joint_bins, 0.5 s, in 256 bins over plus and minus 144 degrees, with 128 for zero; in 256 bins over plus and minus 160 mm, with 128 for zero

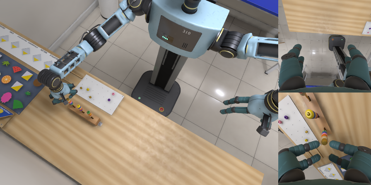R joints 53 30 -20 59 36 -107 30, 580 -380 171, -1 0 -100, 87 -49 -1, 20, tips 19 -18 109, 19 18 109, -19 17 109, -19 -18 109. L joints 164 53 -137 89 128 -110 116, 404 341 518, 0 0 -100, 0 -100 0, 112, tips 19 66 131, 19 -66 131, -19 -66 131, -19 66 131. Torso joints 771. Base. Camera 716 68 1078, -36 -12 -93, -47 88 6

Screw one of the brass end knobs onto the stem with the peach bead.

134 128 120 120 133 133 74 45 128 128 128 128 128 128 128 128 128 128 128 128 128 128 128 128 128 128 128 255 128 128 128 128 128 128 128 128 128 128 128 128 128 128 128 128
